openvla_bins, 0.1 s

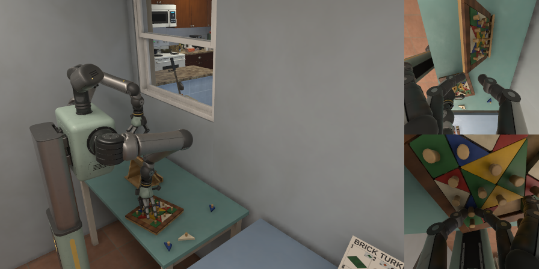R -331 417 1639, -15 94 29, 63 32 -71, 10, tips 0 -15 145, 23 94 136, 0 12 147, -23 94 135. L -378 20 1790, -1 92 40, 80 -23 55, 23, tips 0 22 145, 23 -103 129, 0 -19 146, -23 -101 131. Base. Camera 1091, 1 -91 -41

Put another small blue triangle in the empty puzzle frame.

128 128 128 128 128 128 25 128 128 128 128 128 128 128 128 128 128 128 128 128 128 128 128 128 128 48 128 128 128 128 128 128 128 128 128 128 128 128 128 128 128
